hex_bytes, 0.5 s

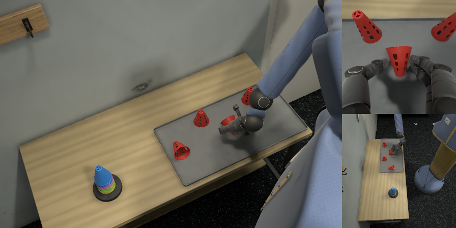R 156 1523 1045, -21 83 51, 93 2 36, 54, tips 0 -39 177, 15 38 178, -15 37 178. Base. Camera 1570, -6 80 59, 100 8 0

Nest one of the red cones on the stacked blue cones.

7C480584E800800800A4E800800800800800800800800800800800800
